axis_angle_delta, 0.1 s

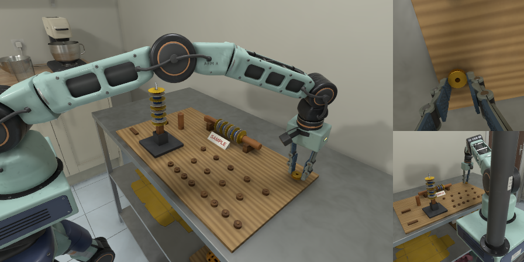R 687 -319 50, 17 2 -99, -6 100 1, 30. Base. Camera 92 -548 510, 54 68 -50, 79 -62 1

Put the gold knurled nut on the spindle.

position: -1.3 2.5 2.4; rotation: -0.52 0.32 0.79 0.1; gripper: 2.0
base: 0.0 0.0 0.0
